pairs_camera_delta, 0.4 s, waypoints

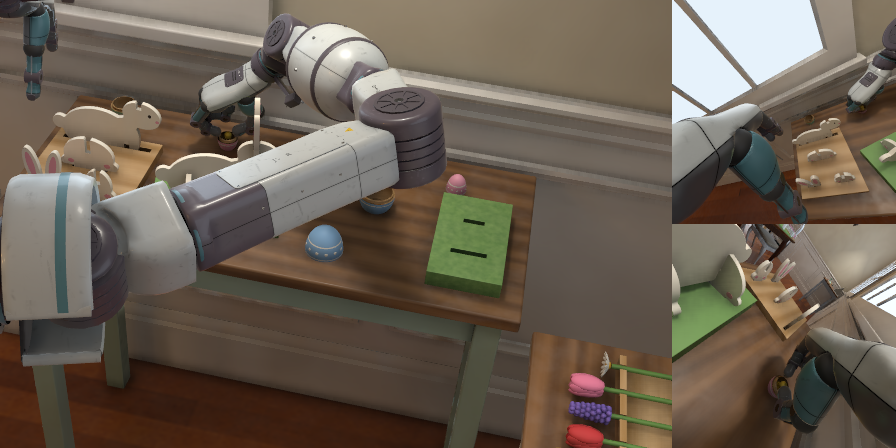R -206 -172 1980, -9 57 82, -100 -2 -9, 7, tips 24 38 133, 26 78 136, 9 54 90. L -466 -251 1650, -7 77 63, 7 64 -77, 119, tips 22 14 152, 30 -130 154, 6 -130 154. Base. Camera 1170, 7 -77 -64

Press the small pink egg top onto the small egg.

R: position x=+6 y=-18 z=-19 rotation rx=-0.1 ry=+0.3 rz=+0.3 grip=+1 thumb thumb_x=+0 thumb_y=+0 thumb_z=+0 index index_x=+0 index_y=+0 index_z=+0 middle middle_x=+0 middle_y=+0 middle_z=+2 | L: position x=+0 y=-1 z=+0 | base forward=+0 left=+0 turn_left=+0.0
